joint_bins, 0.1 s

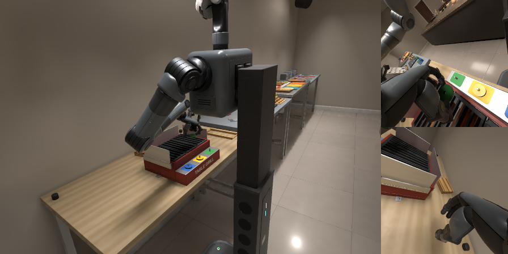R joints 4 51 0 88 83 -72 -60, 506 -433 168, 0 0 -100, 58 81 0, 39, tips 16 19 124, 26 74 125, 6 75 125, -13 40 67. L joints 30 27 -68 122 53 -67 -33, 303 -113 194, 10 -5 -99, 42 91 0, 21, tips 17 -20 108, 26 -71 109, 6 -45 65, -13 -42 58. Torso joints 876. Base. Camera -381 810 656, 57 -75 -33, -81 -58 -6

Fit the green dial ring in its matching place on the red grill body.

128 128 128 129 128 128 128 105 128 128 128 128 128 128 128 128 128 128 128 128 125 115 123 121 118 128 135 16 128 128 128 128 128 128 128 128 128 128 128 128 127 128 128 128
